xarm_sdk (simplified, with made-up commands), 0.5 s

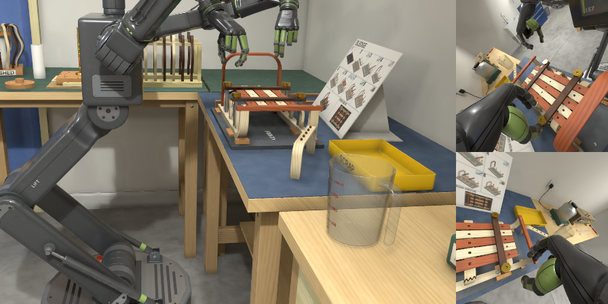R 352 -130 1068, 0 0 -100, 70 -72 0, 38, tips 15 21 124, 24 73 125, 6 74 125, -10 40 66, -22 39 59. L 553 76 1068, 1 0 -100, 34 94 0, 38, tips 15 -21 124, 24 -73 125, 7 -74 125, -10 -41 66, -21 -39 59. Base. Camera 108 -1483 1264, 17 93 -33, 99 -17 4
right.set_servo_cartesian([352.3, -130.2, 1068.3, -179.9, 0.2, 44.3])
right.set_gripper_position(335)
right.move_thumb(15.0, 20.6, 124.0)
right.move_index(23.6, 73.3, 125.2)
right.move_middle(6.4, 73.6, 125.4)
right.move_ring(-9.8, 39.9, 66.4)
right.move_little(-21.5, 39.1, 59.3)
left.set_servo_cartesian([553.5, 76.4, 1068.2, 179.9, 0.3, 160.2])
left.set_gripper_position(336)
left.move_thumb(15.0, -20.5, 124.1)
left.move_index(23.6, -73.3, 125.2)
left.move_middle(6.8, -73.6, 125.3)
left.move_ring(-10.0, -40.5, 65.8)
left.move_little(-21.5, -38.9, 59.3)
base.move(0.0, 0.0, 0.0)

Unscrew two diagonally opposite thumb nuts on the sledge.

right.set_servo_cartesian([371.4, -115.7, 1002.3, -179.9, 0.1, 6.9])
right.set_gripper_position(342)
right.move_thumb(15.1, 20.4, 124.1)
right.move_index(23.8, 72.6, 125.4)
right.move_middle(6.4, 73.7, 125.4)
right.move_ring(-9.9, 40.1, 66.2)
right.move_little(-21.4, 39.1, 59.2)
left.set_servo_cartesian([573.1, 53.2, 1002.1, 180.2, 0.0, 152.5])
left.set_gripper_position(343)
left.move_thumb(15.1, -20.4, 124.1)
left.move_index(23.8, -72.6, 125.4)
left.move_middle(6.8, -73.8, 125.4)
left.move_ring(-10.0, -40.6, 66.0)
left.move_little(-21.3, -38.9, 59.1)
